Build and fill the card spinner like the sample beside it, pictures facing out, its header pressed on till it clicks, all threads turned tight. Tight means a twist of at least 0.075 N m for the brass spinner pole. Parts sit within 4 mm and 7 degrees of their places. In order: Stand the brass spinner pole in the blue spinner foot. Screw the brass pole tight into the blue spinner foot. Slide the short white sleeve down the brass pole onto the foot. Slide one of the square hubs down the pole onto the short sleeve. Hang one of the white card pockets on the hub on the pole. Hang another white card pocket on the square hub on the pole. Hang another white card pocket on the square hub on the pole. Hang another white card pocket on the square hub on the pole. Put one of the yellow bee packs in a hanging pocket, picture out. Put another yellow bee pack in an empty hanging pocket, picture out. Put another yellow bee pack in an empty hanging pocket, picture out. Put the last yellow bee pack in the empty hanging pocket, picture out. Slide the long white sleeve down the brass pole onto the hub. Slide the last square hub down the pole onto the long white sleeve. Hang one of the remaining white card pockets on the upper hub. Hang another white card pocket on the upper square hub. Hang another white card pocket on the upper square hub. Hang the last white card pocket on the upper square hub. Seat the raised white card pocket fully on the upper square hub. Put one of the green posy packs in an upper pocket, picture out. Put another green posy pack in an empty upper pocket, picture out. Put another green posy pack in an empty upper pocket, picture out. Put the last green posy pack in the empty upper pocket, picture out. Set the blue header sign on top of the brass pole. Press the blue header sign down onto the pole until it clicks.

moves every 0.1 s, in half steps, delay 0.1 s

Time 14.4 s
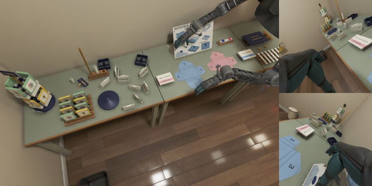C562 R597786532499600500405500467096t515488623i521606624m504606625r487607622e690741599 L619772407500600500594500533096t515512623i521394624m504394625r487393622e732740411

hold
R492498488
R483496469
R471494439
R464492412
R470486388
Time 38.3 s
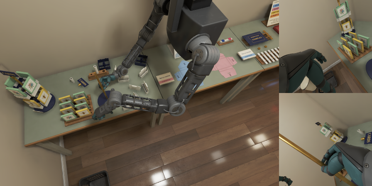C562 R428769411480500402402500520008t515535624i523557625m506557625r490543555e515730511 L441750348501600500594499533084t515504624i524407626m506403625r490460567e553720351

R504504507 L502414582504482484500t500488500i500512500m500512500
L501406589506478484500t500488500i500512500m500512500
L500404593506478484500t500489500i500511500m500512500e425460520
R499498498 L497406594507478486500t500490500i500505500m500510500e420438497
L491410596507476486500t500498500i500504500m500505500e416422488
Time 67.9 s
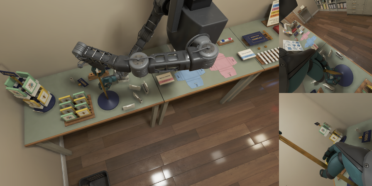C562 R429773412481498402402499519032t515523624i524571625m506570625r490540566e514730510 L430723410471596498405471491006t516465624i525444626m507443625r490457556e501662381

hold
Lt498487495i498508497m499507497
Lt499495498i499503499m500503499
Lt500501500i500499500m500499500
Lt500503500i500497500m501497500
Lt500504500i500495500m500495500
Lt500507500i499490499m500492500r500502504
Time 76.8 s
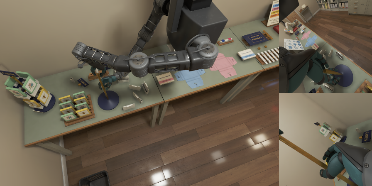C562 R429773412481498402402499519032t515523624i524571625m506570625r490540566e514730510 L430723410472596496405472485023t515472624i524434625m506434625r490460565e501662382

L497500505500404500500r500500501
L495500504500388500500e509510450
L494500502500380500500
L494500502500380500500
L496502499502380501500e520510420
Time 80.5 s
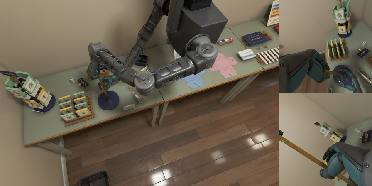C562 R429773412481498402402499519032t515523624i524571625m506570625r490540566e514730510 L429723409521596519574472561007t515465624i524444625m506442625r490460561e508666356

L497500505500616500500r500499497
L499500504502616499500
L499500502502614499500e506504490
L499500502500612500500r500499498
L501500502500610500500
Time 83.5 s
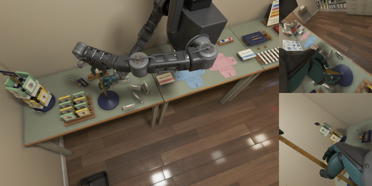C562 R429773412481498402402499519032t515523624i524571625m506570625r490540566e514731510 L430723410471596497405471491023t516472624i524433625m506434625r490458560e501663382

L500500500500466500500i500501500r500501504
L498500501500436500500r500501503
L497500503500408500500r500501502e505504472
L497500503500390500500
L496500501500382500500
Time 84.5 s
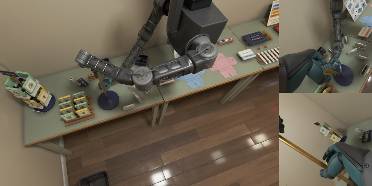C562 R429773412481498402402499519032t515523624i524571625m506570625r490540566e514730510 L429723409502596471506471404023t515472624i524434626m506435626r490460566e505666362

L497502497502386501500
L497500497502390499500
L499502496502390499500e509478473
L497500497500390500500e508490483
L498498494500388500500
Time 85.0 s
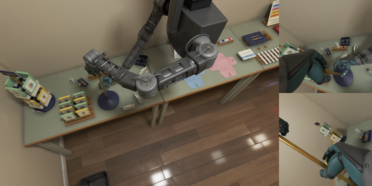C562 R429773412481498402402499519032t515523624i524571625m506570625r490540566e514730510 L429723409524596486583472452023t515472624i524434626m506435626r490460566e510663351

L501500498502386499500
L501500498500384500500
L501500498500382500500
L501498498500390500500
L501500498501406502500
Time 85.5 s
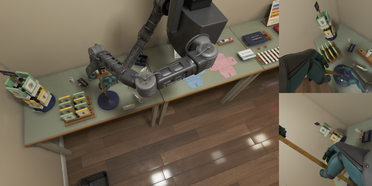C562 R429773412481498402402499519032t515523624i524571625m506570625r490540566e514730510 L429723409524596514585472544023t515472624i524434626m506435626r490460566e509663353

L501500498500436500500
L502500499500470500500
L500500500
hold
Lt500499500i500502500m500502500
Lt500495500i500506500m500506500
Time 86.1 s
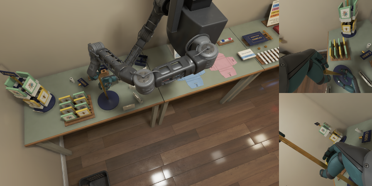C562 R429773412481498402402499519032t515523624i524571625m506570625r490540566e514730510 L429723409517596522563472572023t515472624i524434626m506435626r490460566e507664357

hold
Lt500496500i500506500m500506500
Lt500496500i500506500m500506500
Lt500496500i500506500m500506500
Lt499501500i500506500m500501499
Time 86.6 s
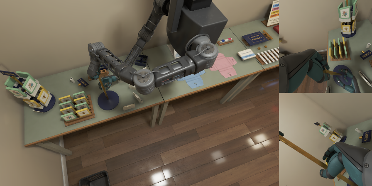C562 R429773412481498402402499519032t515523624i524571625m506570625r490540566e514730510 L429723409517596522563472572010t516467624i524442626m506442626r490460566e507664357

Lt500498499i500503499m500503498
Lt501489497i499504498m500506497r500500499
Lt501482495i498506497m500509497r500500497
Li498507497m500509496
L501500502500516500500r500500497e502494493
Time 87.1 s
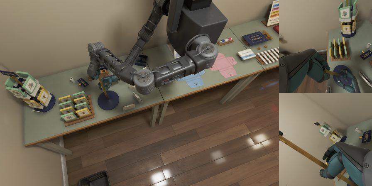C562 R429773412481498402402499519032t515523624i524571625m506570625r490540566e514730510 L429723409517596522563472572007t516466624i524445625m506443626r490460565e507664357

L499500502500544500500r500500497
L499502502500576500500t501483494m499510495
L497502505502602499500t501484495r500500497e514498467
L499502504502614499500
L499500504500616500500t500482493i498507497r500499497
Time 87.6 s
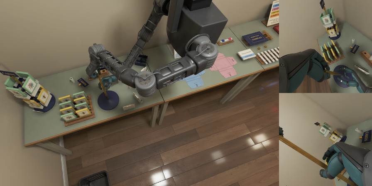C562 R429773412481498402402499519032t515523624i524571625m506570625r490540566e514730510 L429723409525596511589472535006t516466625i524445625m506443626r490460560e509663353

L501500504500614500500t500479492i498509497m500511495
L501500504500612500500i497510496m500512494r500499498e502510499
L501500502500610500500t500484494i498507497m500510495r500499498
L501502504500610500500t500482493i498508497m499511495r500499499
L502500501500610500500t499484494i498507497m499510495r500498499
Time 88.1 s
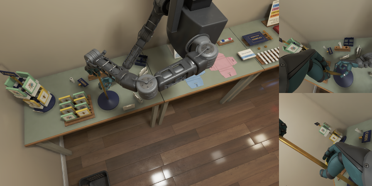C562 R429773412481498402402499519032t515523624i524571625m506570625r490540566e514730510 L429723409523596485579473445006t517466624i524445625m506443626r490459557e510665351

L504500499498612501500t499481493i498508497
L504500499498616501500t499478492i498510496m500511495e479498551
L502500499498618499500t499479492
L503500497498620499500
L503500497498620501500t498479492
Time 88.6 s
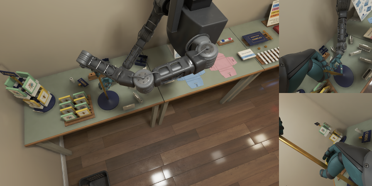C562 R429773412481498402402499519032t515523624i524571625m506570625r490540566e514730510 L429723410499596473497473404005t518465624i525445625m506444626r490457556e506667362

L503500497498622501500
L503500495496622501500
L503500495496618501500e486482562
L503500495496604501500
L501500496496584501500
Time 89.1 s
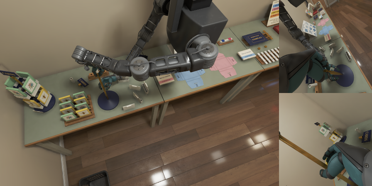C562 R429773412481498402402499519032t515523624i524571625m506570625r490540566e514730510 L430723410475596488416472454005t518465624i525445625m506444626r490457556e501664378

L499500496496552499500
hold
Lt497479492
hold
Lt497484495i497507498m500509496
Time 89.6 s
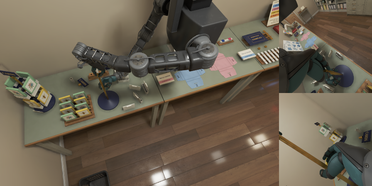C562 R429773412481498402402499519032t515523624i524571625m506570625r490540566e514730510 L430723410472596498404472491005t518465624i525445625m506444626r490457556e501663382

L498500501499500502500t499495498i499502499m500503498
Lt500501500i500499500m500499500
Lt500503500i501497500m500497500
Lt500505500i500496500m500495500
Lt499508500i500490499m500490499r500502504
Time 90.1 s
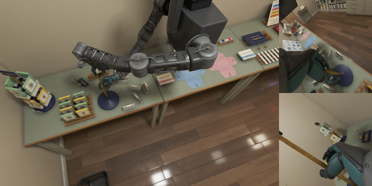C562 R429773412481498402402499519032t515523624i524571625m506570625r490540566e514730510 L430723410471596497405471492009t518467624i525443626m506442626r490457556e501663381

Lt498504500i500490499m500492499r500503506
Li499494500m500496500r500502507
L500500500500496500500i499499500r500501506
L500500500500474500500i499502500m500501500
L498500501500446500500r500500503
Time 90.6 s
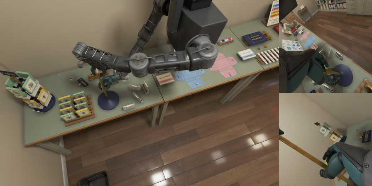C562 R429773412481498402402499519032t515523624i524571625m506570625r490540566e514730510 L430723410471596497405471491024t516473624i525433625m506433625r490460563e501663382

L498500501500418500500e500500477
L497500503500400500500t499500500
L496500501500392500500
L497500503502390499500
L496500501502388499500
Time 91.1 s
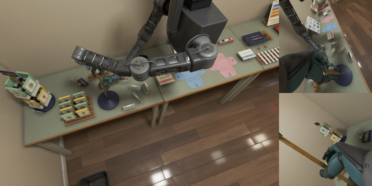C562 R429773412481498402402499519032t515523624i524571625m506570625r490540566e514730510 L429723409480596479433471431023t515472624i524434625m506434625r490460566e502665375

L494500502502388499500e517508433
L494500500500388500500
L496500499500388500500
L497500497500388500500
L498502499502388501500e516490452
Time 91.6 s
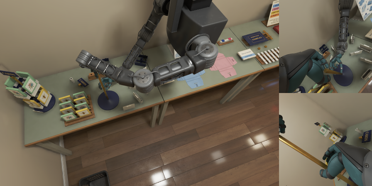C562 R429773412481498402402499519032t515523624i524571625m506570625r490540566e514730510 L429723409506596472520471406023t515472624i524434625m506434625r490460566e507667359

L497500497502388501500
L499500496502390499500
L499500496502388499500
L499500498500388500500
L499500496500388500500e494484508
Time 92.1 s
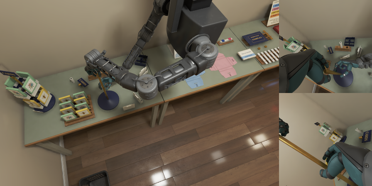C562 R429773412481498402402499519032t515523624i524571625m506570625r490540566e514730510 L429723409526596490589472464023t515472624i524434625m506434625r490460566e510664350

L499500498500390500500
L501500498500404500500
L501500498500422500500
L501500498500454500500
L500500500500482500500
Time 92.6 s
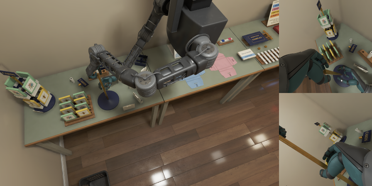C562 R429773412481498402402499519032t515523624i524571625m506570625r490540566e514730510 L429723409524596514585472544023t515472624i524434625m506434625r490460566e508663353

hold
L500500500500500500500
L500500500t500495500i500504500m500505500
hold
Lt500495500i500504500m500505500
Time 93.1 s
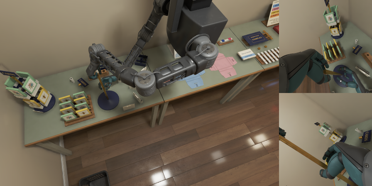C562 R429773412481498402402499519032t515523624i524571625m506570625r490540566e514730510 L429723409523596516581472551018t515470624i524437625m506436625r490460566e508663354

Lt500495500i500504500m500505500
Lt500495500i500504500m500505500
Lt500501500i500504500m500505500
Li500504501m500501500
L500500500t500501499i499504500m500500499
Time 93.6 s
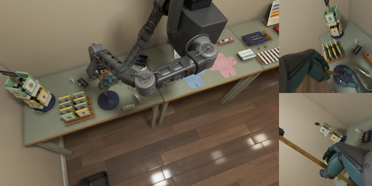C562 R429773412481498402402499519032t515523624i524571625m506570625r490540566e514730510 L429723409523596516581472551010t515468625i524442625m506442626r490460566e508663354

Li499506500
Lt500494499i499503499m500503499
Lt501487497i499506498m500506498r500500497
Lt502482495i498508496m499508497
L501500502500504500500t502484495r500500497
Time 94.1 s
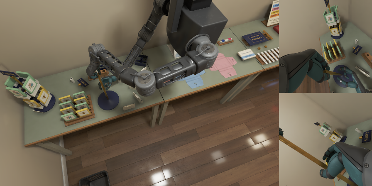C562 R429773412481498402402499519032t515523624i524571625m506570625r490540566e514730510 L429723409523596516581472551008t515467624i524445626m507443625r490459565e508663354

L501500502500528500500i498507497m499509496r500500497e504494491
L501500502500556500500
L499500502500584500500t501485495r500500497
L499500502499604498500e509502481
L499500504500612500500t500483494i498508497m500509496r500499497
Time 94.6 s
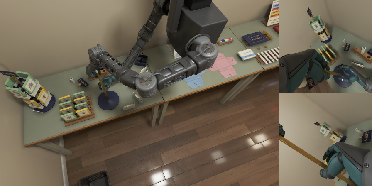C562 R429773412481498402402499519032t515523624i524571625m506570625r490540566e514730510 L429723409527596504595473512006t516466624i524445625m506443625r490459560e509662352

L501500502502612499500t501480493i498510496m500511495
L501500502502610499500t501479492r500499498
L502500501500612500500r500499498
L502500501498612501500t500479492e488510530
L502500501498612499500
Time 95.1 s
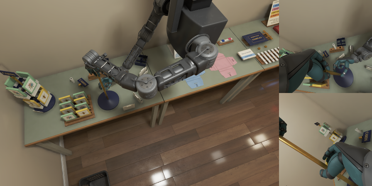C562 R429773412481498402402499519032t515523624i524571625m506570625r490540566e514730510 L429723410518596480563473427006t516465624i524445625m506443625r490458557e510666351

L502500501499612498500
L504500499500614500500
L504500499500616500500
L505500496498618499500t496480492i497512495r500499499e476484573
L505500496498618499500t493482493
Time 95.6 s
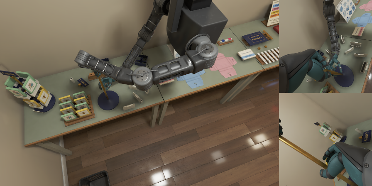C562 R429773412481498402402499519032t515523624i524571625m506570625r490540566e514730510 L429723410492596474474473407004t521464624i525444626m506446625r490458556e505667364

L505500496498618501500
L505500496498606501500t490484494i496514495m500507496
L503500497496590499500
L501498498498560499500t487485494i496514494
L502498499498528499500
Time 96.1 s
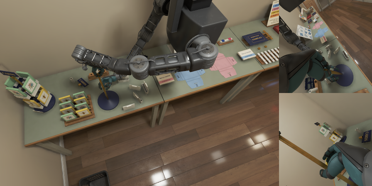C562 R429773412481498402402499519032t515523624i524571625m506570625r490540566e514730510 L430724410473596489412471463000t523460623i525443626m505448624r490457555e501664379

Lt495484493i496512495
hold
Lt495486494i496511496m500504497
Lt497494498i499506498m500502499
Lt499501500i501500500m500499500
Lt499503501i501498500m500497500
Lt499505500i500496499m500495500
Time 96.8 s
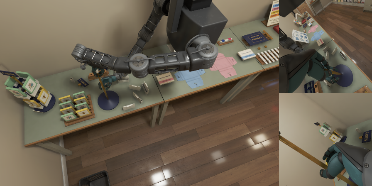C562 R429773412481498402402499519032t515523624i524571625m506570625r490540566e514730510 L430724410473596491409472469001t525462623i526442626m505449624r490457555e501664381

Lt495510501i499491499m500487501r500501503
R500500500 Lt492512500i498492499m501485501r500501505
Lt493507501i498496500r500501506
Lt496501500m501497500r500501505
Lt498498500r500501505
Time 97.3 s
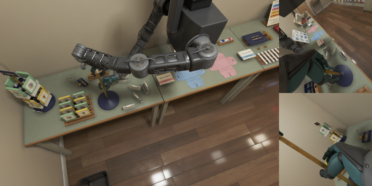C562 R429773412481498402402499519032t515523624i524571625m506570625r490540566e514730510 L430723410473596490409472469026t517474624i524433625m506432625r490458561e501664381

Li500501500r500502504
Lt499500500r500501503
hold
hold
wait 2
L500500500500480500500m500501501
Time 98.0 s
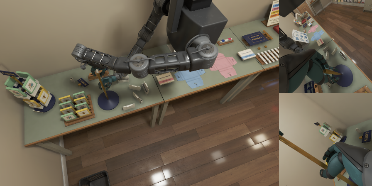C562 R429773412481498402402499519032t515523624i524571625m506570625r490540566e514730510 L430723410473596490409472469023t515472624i524434625m506434625r490460566e501664381

L498500501500452500500e503498481
L496500501500422500500
L495498504501400502500
L495500504502386501500
L496500501502382499500e517512427
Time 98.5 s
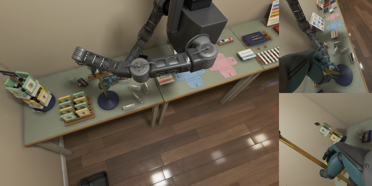C562 R429773412481498402402499519032t515523624i524571625m506570625r490540566e514730510 L429723410482596477442471424023t515472624i524434625m506435626r490460566e502665374

L496502499502382499500
L496500499500382500500
L496502499500382500500e524498437
L496500499502384499500
L497500497502396499500
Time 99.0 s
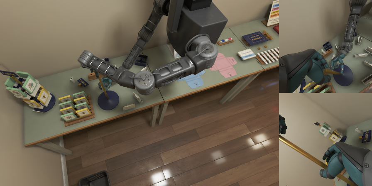C562 R429773412481498402402499519032t515523624i524571625m506570625r490540566e514730510 L429723409510596474536472411023t515472624i524434625m506435626r490460566e507667357

L497500497502410499500
L498500501502438499500e506488484
L500500500500470500500
L500500500500492500500
hold
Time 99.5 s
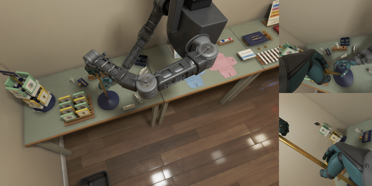C562 R429773412481498402402499519032t515523624i524571625m506570625r490540566e514730510 L429723409523596484578472444023t515472624i524434625m506435626r490460566e510664351

Lm500502500
Lt500496500i500504500m500505500
Lm500505500
Lt500496500i500505500m500506500
Lt500497500i500505500m500506500
Lt500497500i500505500m500506499
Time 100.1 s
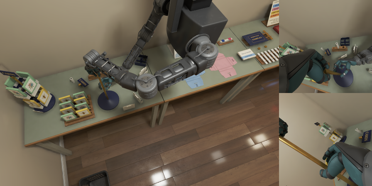C562 R429773412481498402402499519032t515523624i524571625m506570625r490540566e514730510 L429723409523596484578472443013t515468624i524439625m506441626r490460566e510664351

Lt500496500i500505500m500506499
Lt500501500m500501500
Lt500492498i499503499m500503498r500500499
Lt501484494i498506497m499507496r500500497
Lt502481494i498507497m499508496
L500498500500516500500t501486496i499506498m500507497r500500497
L501498502500544500500i498508497r500500497
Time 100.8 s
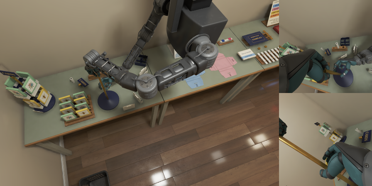C562 R429773412481498402402499519032t515523624i524571625m506570625r490540566e514730510 L429723409523596484578472443005t515465624i524443625m506447624r490460564e510664351

L503500503500574500500i498509497
L503500503500596500500m500503499r500500497
L505500503500610500500t498486495
L505500503500616500500i498511496r500499497e480498555
L506500500498620501500t495485494i498513495
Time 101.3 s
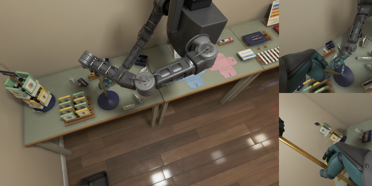C562 R429773412481498402402499519032t515523624i524571625m506570625r490540566e514730510 L429723409508596474528472408003t519464624i524441626m506450624r490460559e507667357

L506500500498620501500t495483493i497514494m500501499r500499498
L506498500498620501500t495483493i497515494r500499498
L506498498498620501500i496516494m500499500
L506498498498600501500t494485494m500497501r500499499
L504498499500566500500t492485494
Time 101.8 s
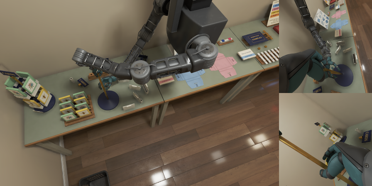C562 R429773412481498402402499519032t515523624i524571625m506570625r490540566e514730510 L429724409480596480435472429000t521461623i525440626m506454622r490458556e502666374

L504498499498538501500
L502498499498528501500t490486494i497518493m501494503e497488511
L502498501498526501500
L502498499498526501500t489486494
L504498499498522501500
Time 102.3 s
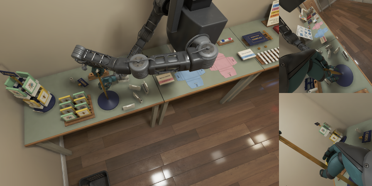C562 R429773412481498402402499519032t515523624i524571625m506570625r490540566e514730510 L429724410474596489413472460000t522461623i524440626m505455622r490457556e501663380

L500500500500492500500t487486494m501492503
hold
hold
hold
Li497516494m501492504
